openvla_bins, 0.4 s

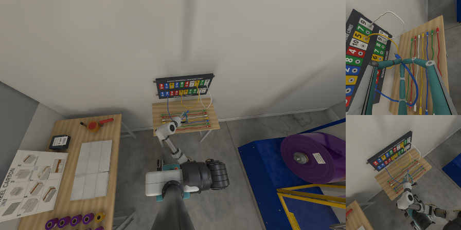R 109 -1 1023, 48 -33 81, -25 84 49, 4, tips 0 -12 200, 7 -1 196, -7 0 196. Base. Camera 1137, 0 -45 -89

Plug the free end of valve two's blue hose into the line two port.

101 89 108 129 83 67 15 128 128 128 128 128 128 128 128 128 128 128 128
